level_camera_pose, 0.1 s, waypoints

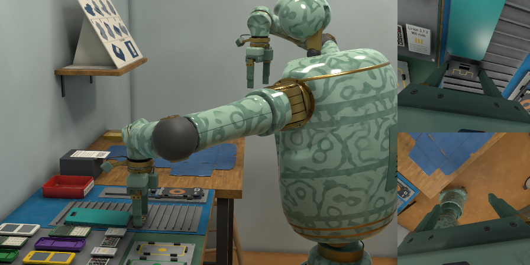R 204 255 1849, 0 100 0, 52 0 85, 110. L -146 528 1326, 0 100 0, 9 0 100, 76. Base. Camera 548, 0 23 97, 100 -1 0
R551564712500600500552500585110 L464632582500600500509500600076 B500500500

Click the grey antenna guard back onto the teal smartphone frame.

L463632582500600500510500599076
